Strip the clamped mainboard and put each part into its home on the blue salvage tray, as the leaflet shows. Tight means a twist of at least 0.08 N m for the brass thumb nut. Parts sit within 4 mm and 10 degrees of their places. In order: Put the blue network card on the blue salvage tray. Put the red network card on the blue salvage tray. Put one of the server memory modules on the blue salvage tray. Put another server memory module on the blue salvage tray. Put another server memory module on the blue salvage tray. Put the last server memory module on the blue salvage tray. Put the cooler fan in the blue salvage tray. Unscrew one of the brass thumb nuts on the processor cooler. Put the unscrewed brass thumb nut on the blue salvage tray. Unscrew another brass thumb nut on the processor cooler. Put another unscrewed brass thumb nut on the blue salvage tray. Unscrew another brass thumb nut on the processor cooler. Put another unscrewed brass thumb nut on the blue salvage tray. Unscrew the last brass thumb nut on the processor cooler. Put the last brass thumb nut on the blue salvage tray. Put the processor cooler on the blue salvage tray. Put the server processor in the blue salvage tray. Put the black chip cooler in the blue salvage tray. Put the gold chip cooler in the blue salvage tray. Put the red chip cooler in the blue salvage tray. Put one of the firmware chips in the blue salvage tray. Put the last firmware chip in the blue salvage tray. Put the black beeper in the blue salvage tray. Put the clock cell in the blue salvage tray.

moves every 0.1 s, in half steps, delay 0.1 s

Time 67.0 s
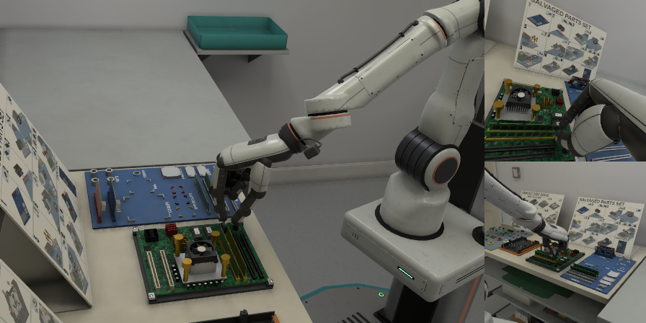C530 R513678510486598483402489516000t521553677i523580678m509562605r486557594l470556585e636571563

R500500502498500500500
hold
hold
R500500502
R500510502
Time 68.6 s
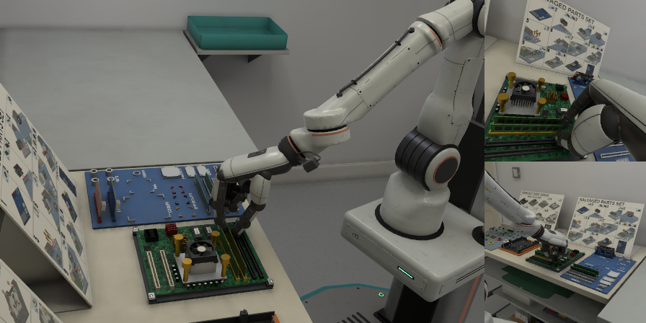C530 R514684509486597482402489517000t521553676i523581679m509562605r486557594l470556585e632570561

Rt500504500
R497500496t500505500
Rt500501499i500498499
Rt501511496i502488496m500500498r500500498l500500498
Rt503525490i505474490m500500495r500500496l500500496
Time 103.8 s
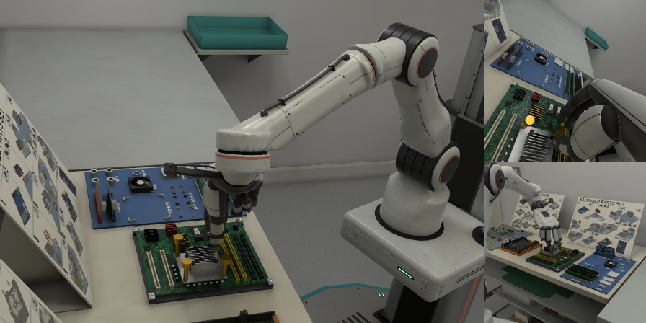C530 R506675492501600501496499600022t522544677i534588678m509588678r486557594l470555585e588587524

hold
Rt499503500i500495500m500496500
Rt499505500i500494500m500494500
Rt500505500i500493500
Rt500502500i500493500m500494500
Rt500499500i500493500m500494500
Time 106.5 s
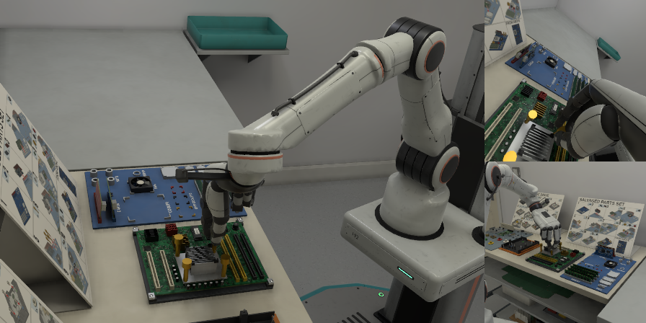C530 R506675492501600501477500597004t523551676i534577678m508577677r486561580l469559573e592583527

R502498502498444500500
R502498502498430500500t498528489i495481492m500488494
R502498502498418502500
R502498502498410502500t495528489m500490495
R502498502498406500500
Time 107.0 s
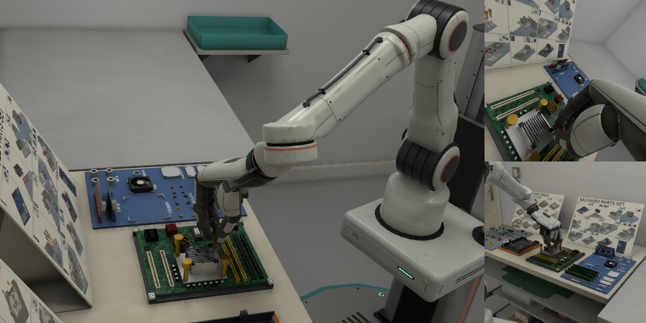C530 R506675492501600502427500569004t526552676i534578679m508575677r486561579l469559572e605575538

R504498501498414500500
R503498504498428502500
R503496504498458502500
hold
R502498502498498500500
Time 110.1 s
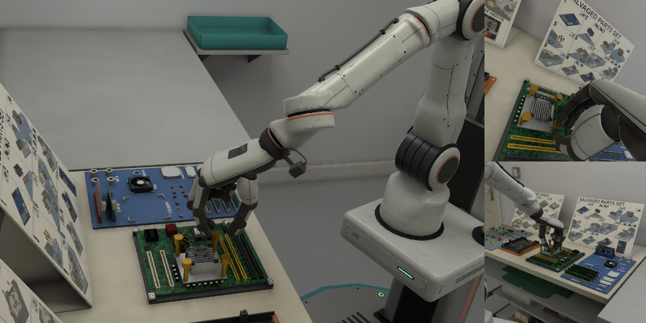C530 R509675495500600501400499505026t522545677i534594679m509589678r486557594l470556584e620570553

R503502477i499490498
R494500479i499490498
R485500479m501497500
R475500487i500498499
R467500499i500503501m501495499
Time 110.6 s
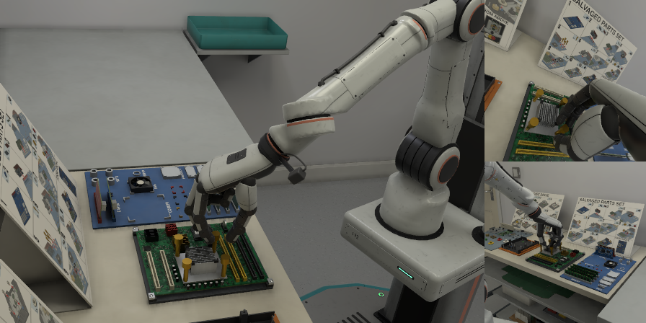C530 R508675490500600502400500505022t522545677i534584677m509591679r486557594l470556584e617571550

R476500511i500504501m500499500
R490498520
R497498525
R500500529t496504499m500501500
R510500529t494506499
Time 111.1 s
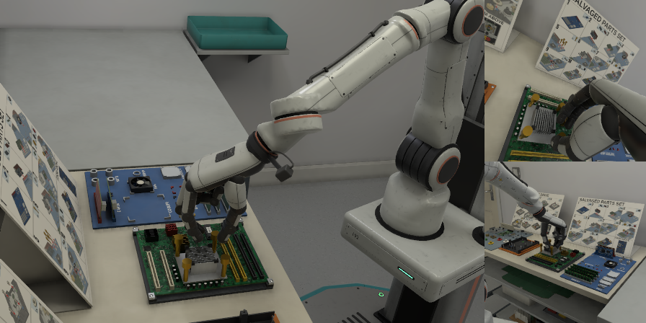C530 R503675492500600501400500505026t526540678i534588678m509587678r486557594l470556584e614571550

R519498523t493509498
R529498510t496508498
R533498499t500501500
R524500489t502498500
R514500481
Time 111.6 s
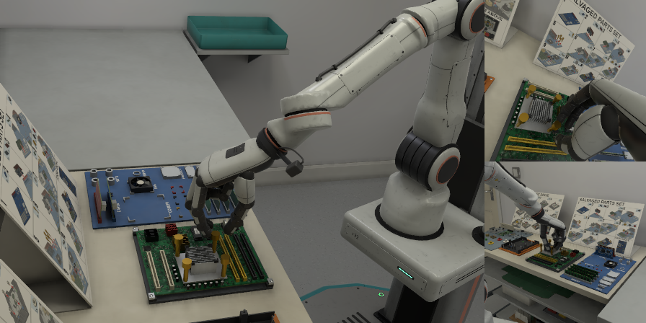C530 R508675496500600501400499505021t519547676i534591679m509588678r486557594l470556584e620570553

R507502476i499493498
R503502477i499491498
R495500478i499491498
R487500478i499492498
R475502487i500498499m500495498
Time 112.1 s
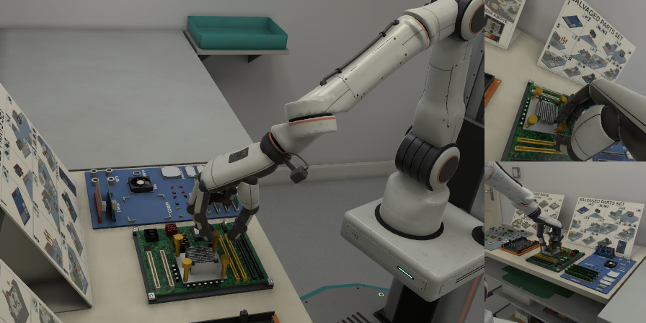C530 R509675491500600502400500505023t521545676i534587678m509592679r486557594l470556584e618571551

R465500499i500502500
R474500512i500504501
R490498520i500503501m500500501
R498498527m500501501
R500500531t497504499
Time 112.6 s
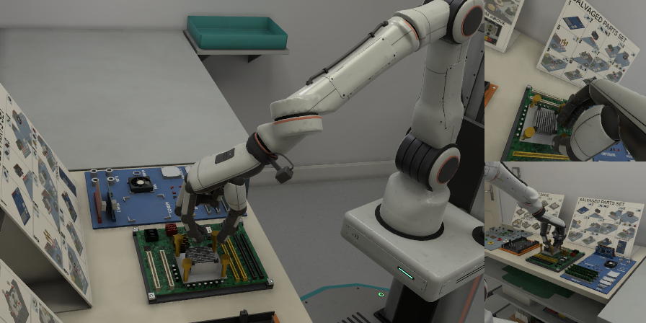C530 R503675490500600501400500505025t524542677i533588678m509587677r486557594l470556584e614571549

R510500529t494506499
R519498521t494509499
R529498510t497508499
R533498499t500501500
R524500489t502498500
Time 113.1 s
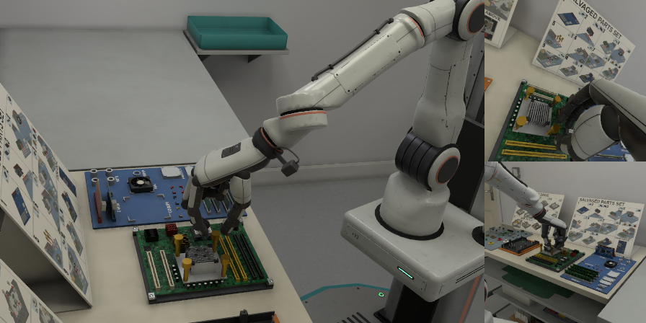C530 R506675496500600501400500505020t519547676i533588678m509588678r486557594l470556584e619571553

R514500481
R507502476i499493498
R503502477i499491498
R495500478i499490498
R487500478
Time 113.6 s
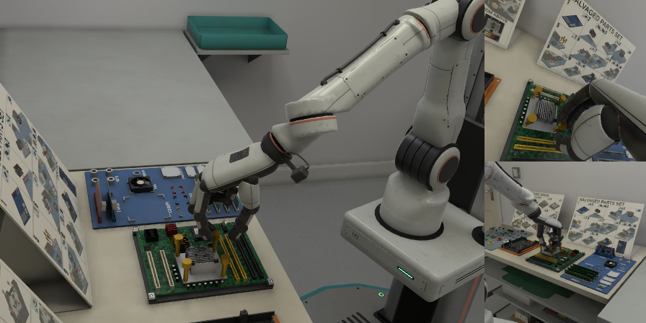C530 R509675492500600502400500505024t521545676i534591678m508590679r486557594l470556584e618571552

R474502485m501495498
R465500499i500502500
R474498514i500504501
R490498520m500500501
R497498525m500501501
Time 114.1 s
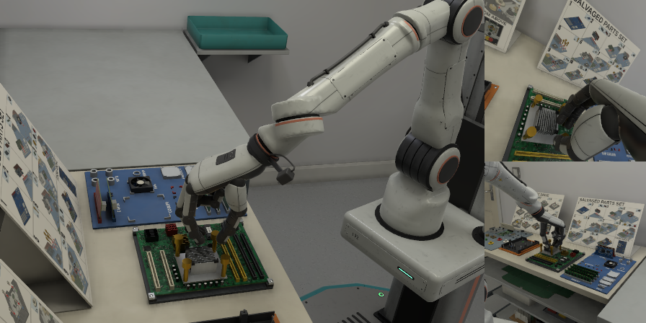C530 R503675490501600502400501505023t523543677i533586677m509587677r486557594l470556584e614571549

R500498531t496503499
R510500529t493505499
R519500523t493508499
R529498510t496507499
R533498499t500501500
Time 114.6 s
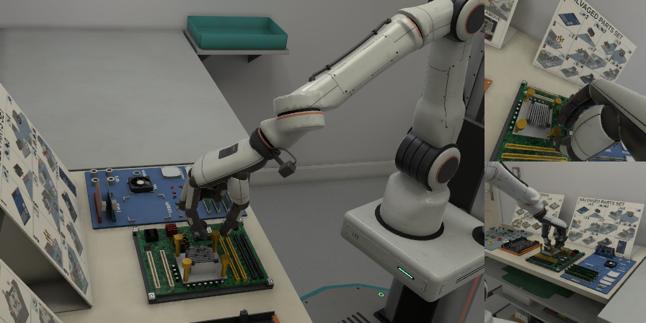C530 R505675496500600501400500505022t520545677i533588678m509588678r486557594l470556584e617571552

R524500489t502499500
R514500481
R509502476i500493498
R503502477t501499500i500491498
R494500479i499490497
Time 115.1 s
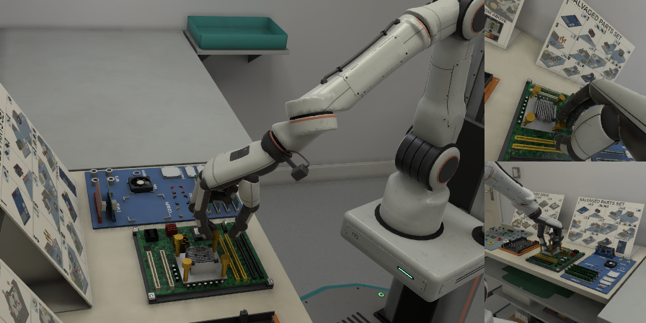C530 R509675493499600502400499505025t521545677i534594679m509589678r486557594l470556584e619570553

R487500476i499492498m500497499
R474502485i499498499
R465500499i500502501m500495498
R474500514i500504501
R490498520m501500500
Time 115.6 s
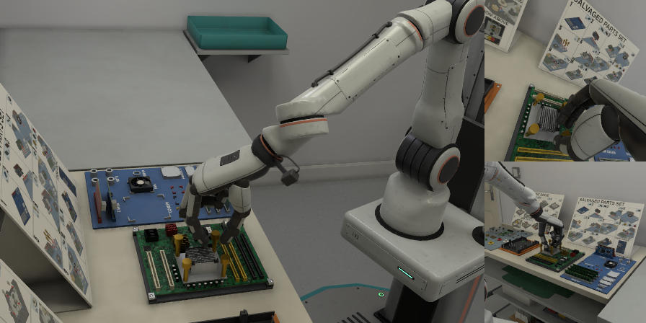C530 R504675489500600502400500505020t521545677i533585677m509588678r486557594l470556584e614571549

R499498527m500501501
R502500530t495503499
R510500529t493505499
R519498521t493508498
R529498510t497507499
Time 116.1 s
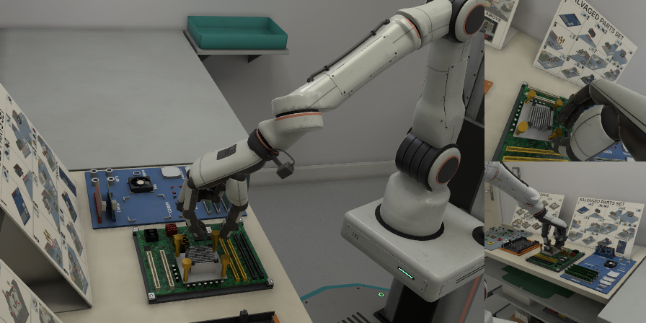C530 R504675495500600501400500505026t521541677i533588678m509588678r486557594l470556584e616571551

R531498500t501501500
R524500489t502499500
R514500481
R509502476i500492499
R503502477t501499500i499490498
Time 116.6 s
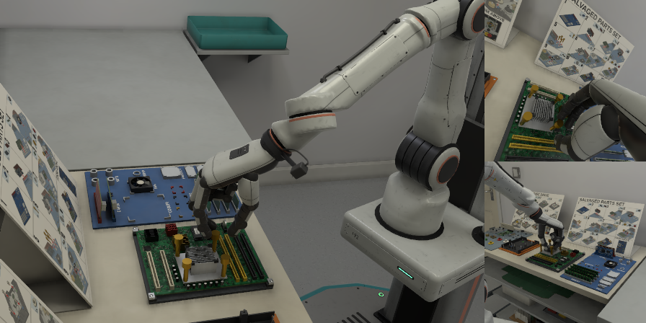C530 R509675494499600501400499505025t521546676i534595679m509588678r486557594l470556584e620570553

R494500479i499490498m500499499
R487500478i499492498
R488502492i499497499m501496498
R489500508i500502500m501495498
R493498516i500504501m500495499
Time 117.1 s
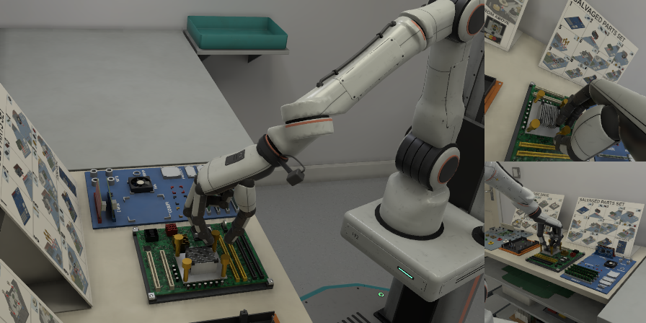C530 R507675490500600502400500505021t521545676i533584677m509591678r486557594l470556584e616571550

R497498515
Rm500501501
R499498504
hold
hold
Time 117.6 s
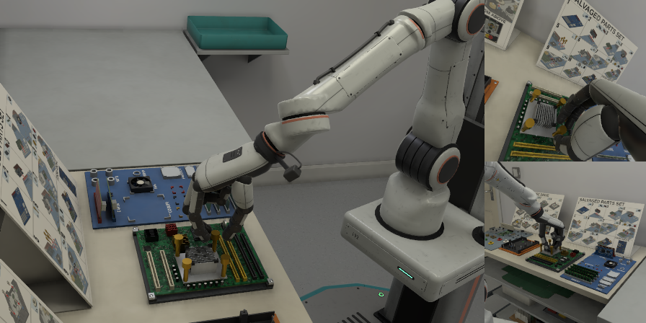C530 R506675492500600501400500505021t521545676i533588678m509587678r486557594l470556584e617571551

R504498511
R508498521
R514498519
R519500510
R517500494
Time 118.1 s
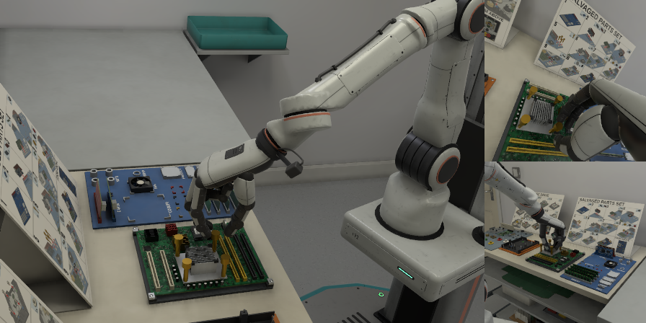C530 R508675495500600501400500505023t521545676i534590678m509588678r486557594l470556584e619570553

R513502485i499495499
R508502478i499492498
R503502477i499490498
R495500478i499490498
R487500476i499491498
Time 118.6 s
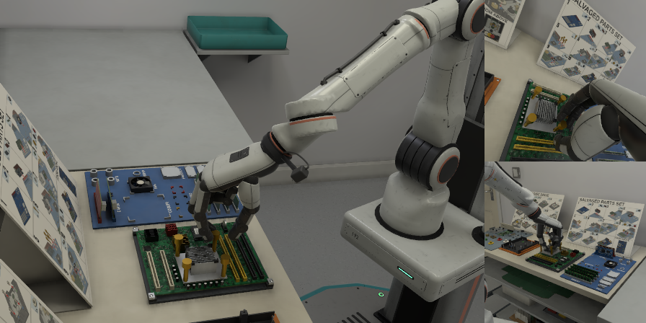C530 R509675492500600502400500505025t521545676i534591679m509590679r486557594l470556584e619571552

R474502485i500497499m500496498
R467500499i500503501m500495498
R476498513m500498499
R490498520i500504501m500500501
R497498525m500501500
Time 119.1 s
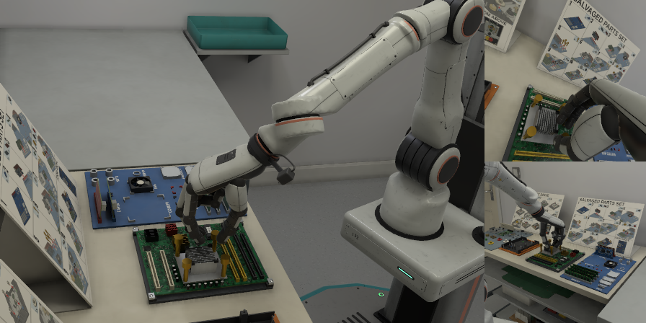C530 R503675490501600502400500505023t523543677i533586678m509587677r486557594l470556584e614571549

R502500528t496503500m500501500
R510500529t493505500
R519498523t493508499
R529498510t497507499
R533498499t501501499
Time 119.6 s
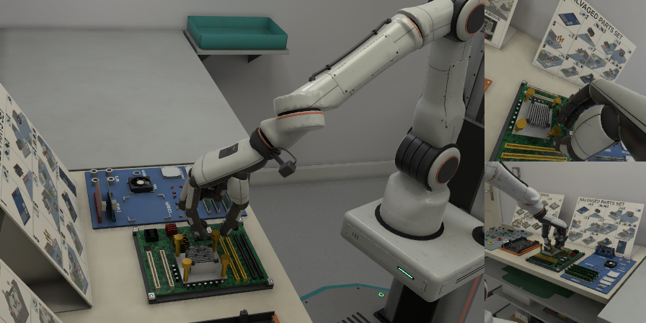C530 R505675496500600501400500505022t520545677i533588678m509588678r486557594l470556584e617571552

R524500489t502499500
R514500481t502498500i500496499
R509502476i500492498
R503502477i499490497
R495500478i499490497
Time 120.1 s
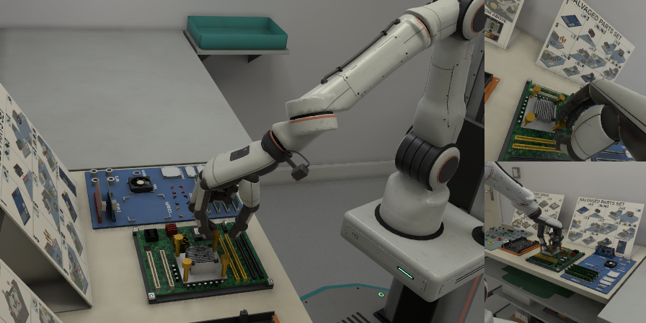C530 R510675493499600502400499505025t521545677i535594679m509589678r486557594l470556584e619570553

R489500478i498491498
R488502490i499496499m500495499
R488500509i500502501m500494499
R491498516i501504501m500495499
R497498515i501504501
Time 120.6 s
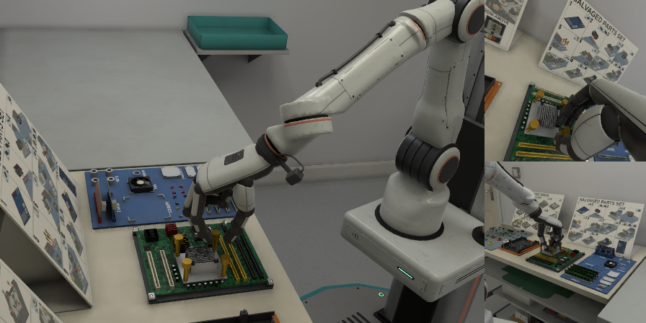C530 R507675490500600502400500505020t521545676i533584677m509589678r486557594l470556584e616571550

Rm500501500
R501498504
hold
hold
R502498500t500503500i500498500m500497500
R504496501t500505500i500496500m500495500
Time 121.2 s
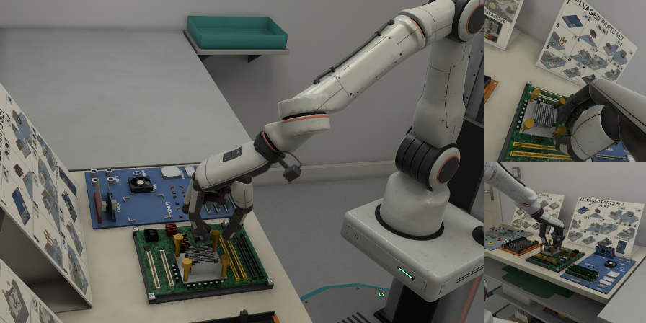C530 R506675492500600501400500505021t521545676i534588678m509588678r486557594l470556584e617571551

hold
Rt500504500i500496500m500495500
Rt500504500i500496500m500495500
Rt500504500i500496500m500500499
Rt500501500i499500500m500499499
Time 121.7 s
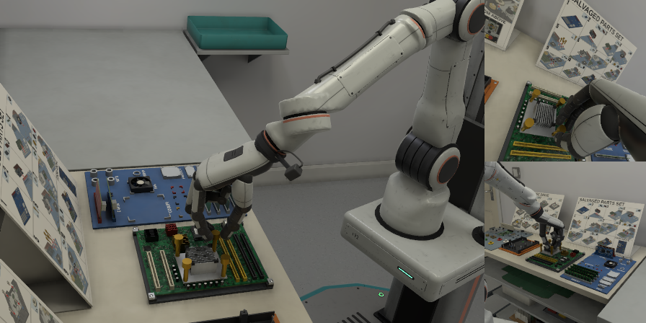C530 R507674492500600502400500505011t521551677i534583678m509582678r486557594l470556584e617571551

R502496500t501507498i499498499m500495498r500500499l501500499
R500492500t501512496i498495498m500492498r500500496l501500496
R500490500t501513496i499493498m499492497
Rt501514495m499491496r500500496l501501496
Rt501515495i499493498r500500496l501501496
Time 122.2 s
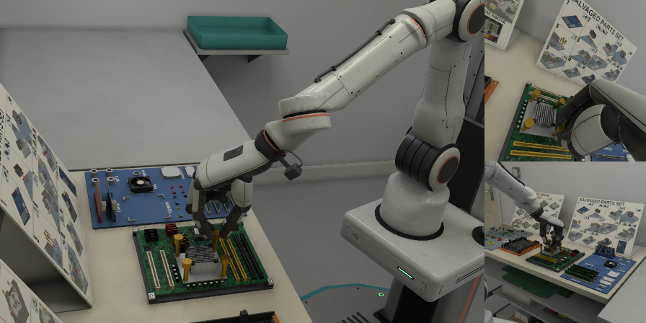C530 R507674492500600502400500505008t521552677i534581678m509582678r486557590l470556581e617571551

R500490502t502517494i498492497m500490495r500500496
Rr499501496l500501497
R500492502t502520493i498490497m499488495r499501496l500501497
R500498500t502521493r500501496l500501497
R500504500i498490496r500501496l500501497
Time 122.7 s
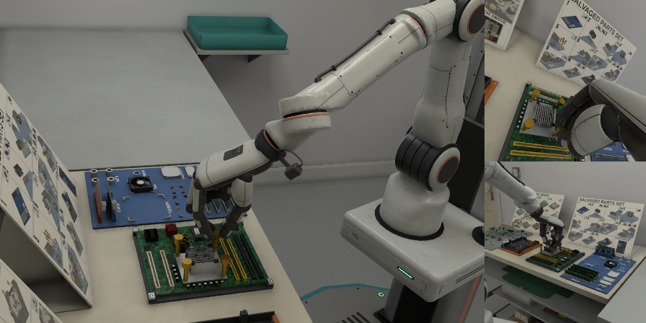C530 R507674492500600502400500505007t521553676i534581678m508581678r486557584l470558576e617571551

R502504502t502522492l500501497
hold
Rt502519493i498492497m500490495r499502498l500501499
R500504502500496498500t502516495i499493498m500492496
R502504502500478498500t502518494i498492498m500490496r499502499
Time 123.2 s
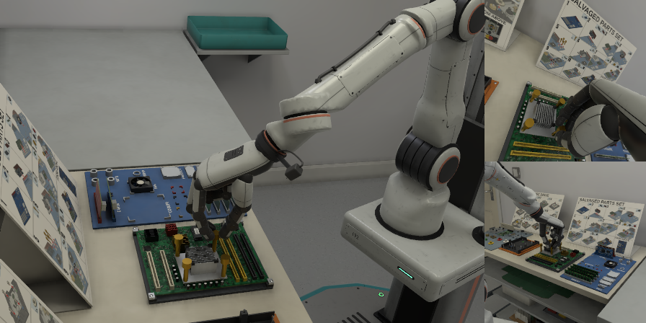C530 R507674492500600501400500504006t521553676i534580677m508580678r486559580l469559572e617571551

R502504502500460498500t502521493i498491497m500490495r500502499
R502504502500452500500t502522492i498490496m500489495
R502504502500456500500
R500502502498462500500t501521492
R500502502498464500500
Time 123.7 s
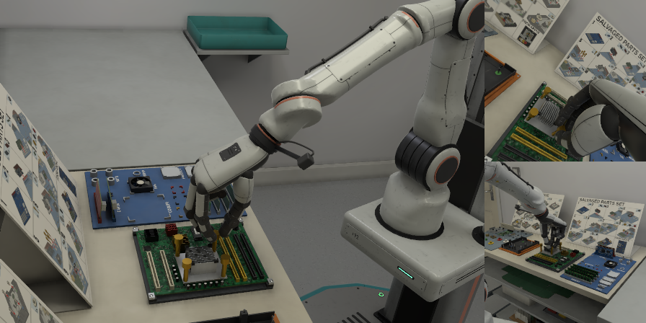C530 R507674492500600502405501469006t522553676i534580677m508580678r486561579l469560572e619570554

R502504502500464500500
R500504502500464498500
R500502502498464498500
R500502502498462498500
R502504502500460498500
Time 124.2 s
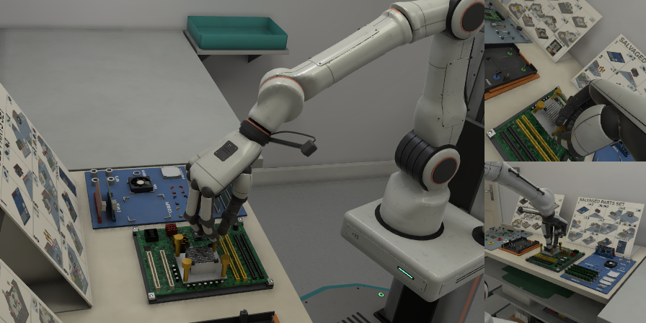C530 R507674492500600502421501438006t522553676i534580677m509580678r486561579l469560572e618571554

R502504502500460498500
R502502502498462498500
R500502502498458498500
R500502502500448498500
R500502502500438498500
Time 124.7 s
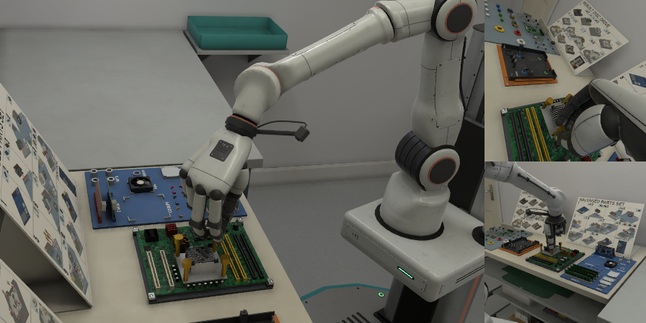C530 R507674492499600501451501413006t522553676i534580677m509580678r486561579l469560572e611571553

R500502502499432496500
R500502502499422496500
R500502502499412496500
R500502502499416496500
R500502500501426496500
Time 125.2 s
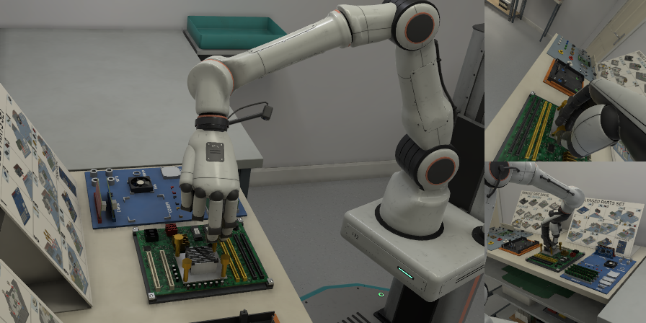C530 R506674492498600500521500402006t522553676i534580677m509580678r486561579l469560572e593577549

R500500500501456496500
R502498502501484496500
R503496504502498498500
R502492502t500518494i498491497m500490495
Rt499514496i498494498m500492496
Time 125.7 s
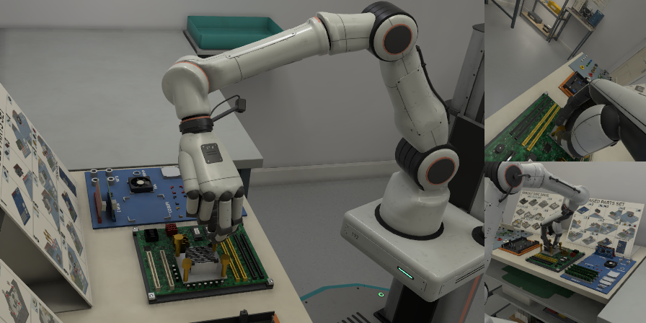C530 R506674492499600500546500411006t522553676i534580678m509580678r486561579l469560572e582583546

R502496502
hold
hold
R502474502
R498450502500504500500
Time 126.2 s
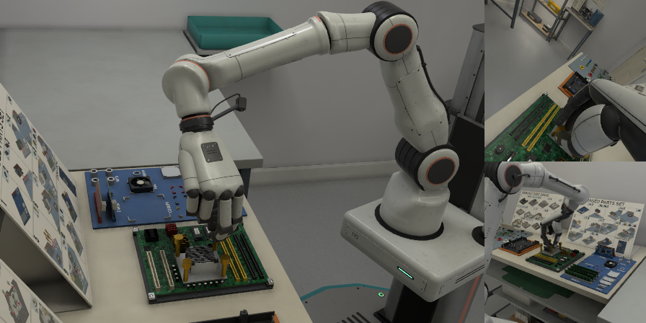C530 R506673492500600500546500411007t521553676i534581678m509581678r486561579l469560572e583583546

R483448518502522498500t499516495i498493498m499491496
R463464536505542495500
R446480552505560495500t500518494i498491497m500490496
R435492561505574495500t500520493i498490496m500489495
R432498567505580493500t500521492m500488494
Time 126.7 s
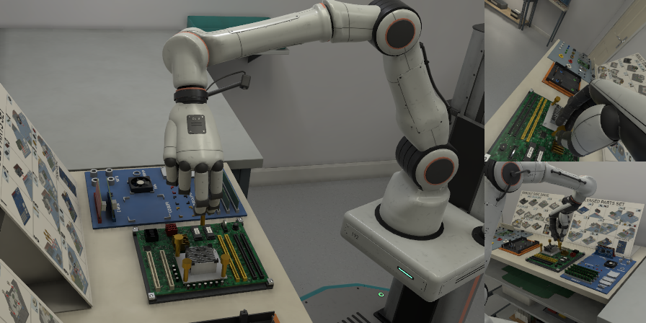C530 R497663501504600503513503401006t521553676i534581678m509581678r486561579l469560572e585581549

R431500570505582493500i498490496
R431500570503580493500
R430498568501580494500
R429498570501582494500
R431498572501580494500
